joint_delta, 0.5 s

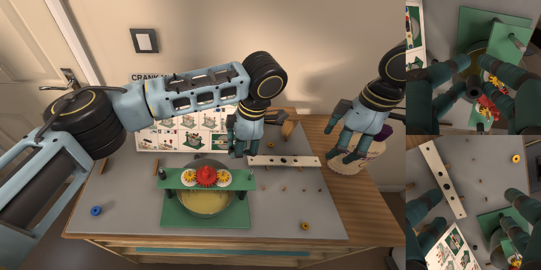R joints 92 77 -83 115 94 -98 -122, 418 -333 1123, 0 0 -100, -94 34 0, 65, tips 18 -41 131, 19 41 131, -19 41 131, -19 -41 131. L joints 85 -5 -82 73 83 -99 86, 432 -97 1082, -1 5 -100, -99 -13 0, 6, tips 18 12 130, 19 -10 129, -19 -14 131, -19 17 131. Torso joints 804. Base. Head 0 50. Camera 131 -2 1500, 64 0 -77, 0 -100 0

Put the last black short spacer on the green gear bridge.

R499500499500499502500499t500499500i500500500m500500500r500500500 L518451496524516498343494t500498499i500501499m500508497r500492497 T501 B500500500
